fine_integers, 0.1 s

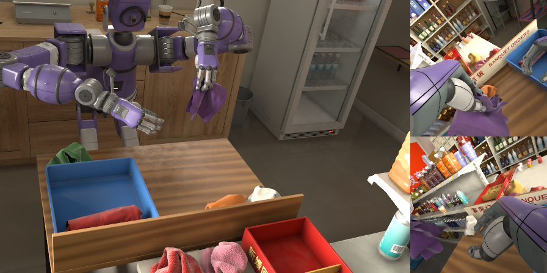R 531 10 251, -15 89 -42, 99 16 0, 30, tips 15 24 124, 21 69 126, 4 69 125, -13 70 122. L 512 154 353, 0 0 -100, -98 18 0, 0, tips 14 -37 126, 22 -52 126, 3 -52 127, -13 -48 122. Base. Camera 1634 -404 927, -75 41 -52, 39 91 16
53111,1035,25128,-13735,-16215,-8797,3011,1500,2423,12439,2096,6950,12583,390,6919,12516,-1280,6996,12191,51161,15425,35335,20087,-24151,30,0,1399,-3729,12638,2241,-5150,12598,322,-5152,12675,-1271,-4770,12176,0,0,0

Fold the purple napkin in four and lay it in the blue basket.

53095,1081,25175,-13737,-16215,-8792,2970,1494,2414,12440,2094,6844,12581,392,6924,12513,-1284,7001,12188,51160,15427,35333,20083,-24156,28,0,1713,-6322,11739,2003,-3859,12136,475,-4309,12259,-1262,-4727,12156,-2,9,0
